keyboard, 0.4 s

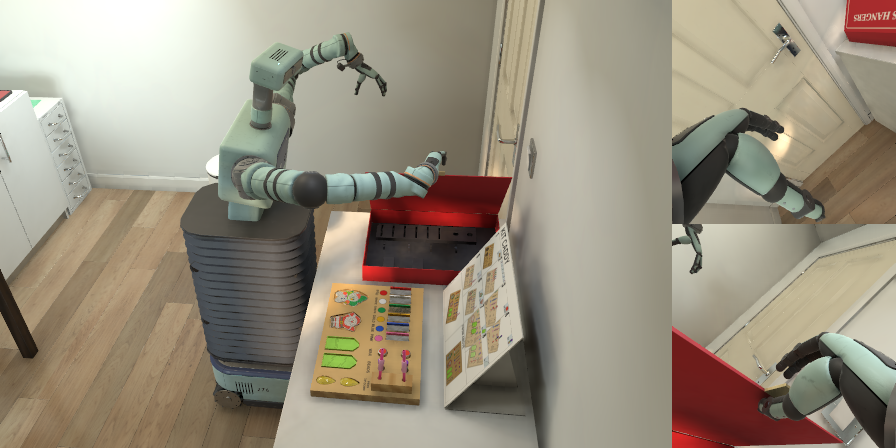R 256 950 1545, 33 75 57, 37 -66 65, 36, tips 13 14 105, 17 63 106, 3 64 106. L 86 968 2127, 0 100 0, -99 0 14, 81, tips 13 11 103, 18 -89 104, 4 -89 105. Base. Camera 1266, -2 59 81, 100 4 0

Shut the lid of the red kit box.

R> a10 f62 s71 e2 x1
